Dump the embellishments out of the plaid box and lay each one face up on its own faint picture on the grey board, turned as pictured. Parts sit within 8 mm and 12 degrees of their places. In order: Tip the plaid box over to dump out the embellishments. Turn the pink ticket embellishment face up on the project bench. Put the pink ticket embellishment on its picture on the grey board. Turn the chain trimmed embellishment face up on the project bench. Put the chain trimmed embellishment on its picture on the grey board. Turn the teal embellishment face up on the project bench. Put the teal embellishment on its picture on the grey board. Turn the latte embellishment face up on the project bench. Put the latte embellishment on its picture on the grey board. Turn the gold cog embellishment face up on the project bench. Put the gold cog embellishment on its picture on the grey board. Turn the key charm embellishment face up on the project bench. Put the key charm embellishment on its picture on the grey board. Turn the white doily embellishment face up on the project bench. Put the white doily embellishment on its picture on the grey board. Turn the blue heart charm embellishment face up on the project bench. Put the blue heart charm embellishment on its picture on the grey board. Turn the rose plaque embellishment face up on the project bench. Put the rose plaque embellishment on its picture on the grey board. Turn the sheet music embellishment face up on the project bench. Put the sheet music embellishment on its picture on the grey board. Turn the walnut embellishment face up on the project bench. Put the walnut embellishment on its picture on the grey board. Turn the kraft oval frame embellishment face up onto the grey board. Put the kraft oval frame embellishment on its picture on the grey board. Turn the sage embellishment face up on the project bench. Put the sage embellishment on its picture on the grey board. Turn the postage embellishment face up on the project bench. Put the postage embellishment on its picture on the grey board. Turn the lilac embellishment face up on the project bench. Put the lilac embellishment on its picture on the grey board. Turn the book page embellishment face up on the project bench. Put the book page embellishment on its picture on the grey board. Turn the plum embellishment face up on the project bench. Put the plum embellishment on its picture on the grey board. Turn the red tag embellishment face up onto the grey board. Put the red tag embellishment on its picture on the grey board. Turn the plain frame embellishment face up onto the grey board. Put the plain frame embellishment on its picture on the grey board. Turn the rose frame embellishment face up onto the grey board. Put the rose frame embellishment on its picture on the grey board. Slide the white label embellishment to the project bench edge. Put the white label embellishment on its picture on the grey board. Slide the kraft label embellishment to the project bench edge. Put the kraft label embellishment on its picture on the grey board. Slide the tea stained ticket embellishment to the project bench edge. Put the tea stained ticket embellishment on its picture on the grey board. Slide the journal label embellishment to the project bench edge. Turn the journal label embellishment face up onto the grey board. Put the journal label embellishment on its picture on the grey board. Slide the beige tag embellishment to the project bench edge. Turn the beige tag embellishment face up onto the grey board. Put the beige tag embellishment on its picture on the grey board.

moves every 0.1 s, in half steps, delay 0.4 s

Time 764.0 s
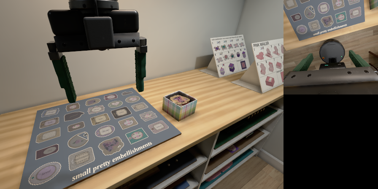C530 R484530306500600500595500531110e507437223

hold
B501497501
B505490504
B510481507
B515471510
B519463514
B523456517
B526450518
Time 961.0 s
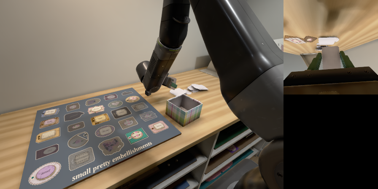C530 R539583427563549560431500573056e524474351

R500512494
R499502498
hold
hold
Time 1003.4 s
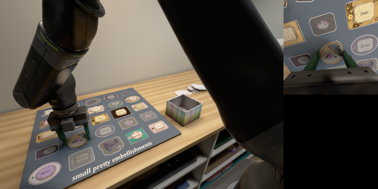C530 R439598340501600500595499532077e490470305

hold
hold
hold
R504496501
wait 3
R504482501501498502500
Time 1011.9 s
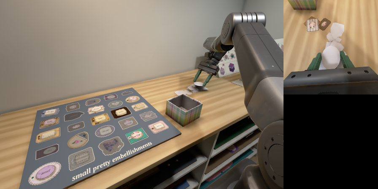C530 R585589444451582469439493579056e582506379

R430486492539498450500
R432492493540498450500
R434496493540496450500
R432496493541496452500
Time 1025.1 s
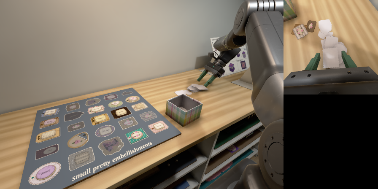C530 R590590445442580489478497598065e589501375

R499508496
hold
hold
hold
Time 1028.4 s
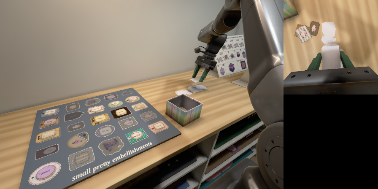C530 R579581441474596493467498594055e574482367

R442498476527482447500
R442498476530482449500
R440498477532480450500
R442500478535480451500
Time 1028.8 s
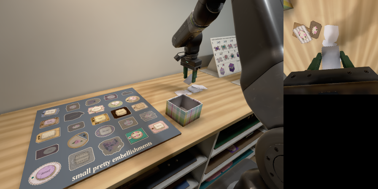C530 R564580435521597513452499588055e550468354

R442506478535482453500
R440508479538482455500
R441512481540480456500
R443520482541480460500
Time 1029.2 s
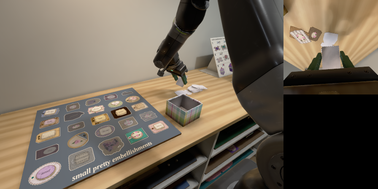C530 R551580430551577539439500579055e535467349

R455538485533484470500
R468550488523490479500
R483542492513494488500
R494526493505498497516
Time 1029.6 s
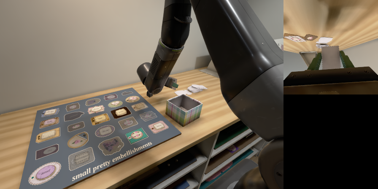C530 R538584425564541565428500570055e521478353

R500510494
hold
hold
hold
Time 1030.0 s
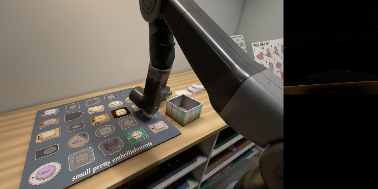C530 R533593423563527572425500566055e513491359

hold
R500498500497500503500
R500490500487500512500
R501484498477500521497
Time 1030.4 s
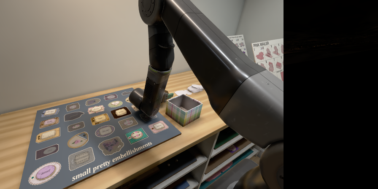C530 R533593423563527572425500566071e513491359

R500488492465502530500
R495494489455502539500
R493500488452502544497
R491504488454502543500
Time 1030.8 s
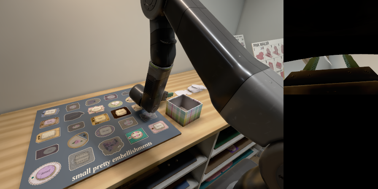C530 R533592423562536570425500566071e515488357

R491506490457502540497
R491506490458502538500
R493506489458502536497
R494508487456502539500
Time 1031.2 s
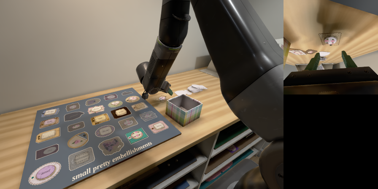C530 R531592421543577547426500567066e525470348

R493510488458502538497
R491508488466502534500
R493506489474500526497
R497500495487500512500
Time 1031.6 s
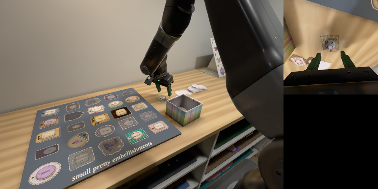C530 R530593420522595523427500568060e529468347

R499500496497500503497
hold
R501498498499500498497
hold
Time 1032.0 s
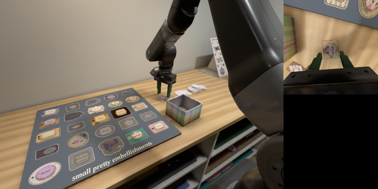C530 R528594418500600500427500569054e536470353

hold
hold
hold
R501500498
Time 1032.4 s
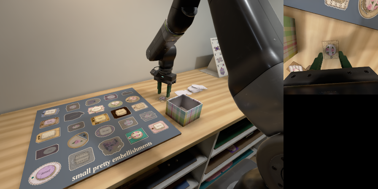C530 R528594418500600500427500568048e535470353

R503500497
hold
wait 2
R495506495
R490514492501502502500
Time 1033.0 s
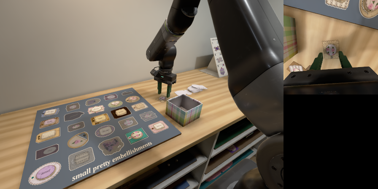C530 R529595418500600500427500569048e536470353

R490520494
R495520495
R497514497
R499508496
hold
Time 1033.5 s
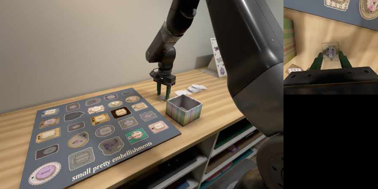C530 R527598417500600500428500569048e534472354

hold
R500500500500500500497
hold
hold
